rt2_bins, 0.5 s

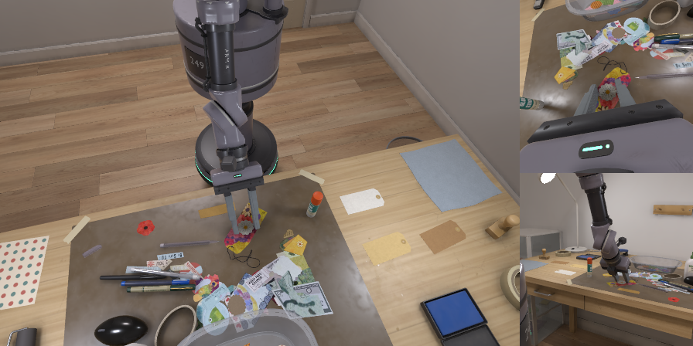R 537 378 21, 47 47 -74, 70 -71 0, 39. Camera 777 525 668, -50 -25 -83, -49 87 4

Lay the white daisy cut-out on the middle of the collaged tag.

0 129 128 127 128 128 128 116
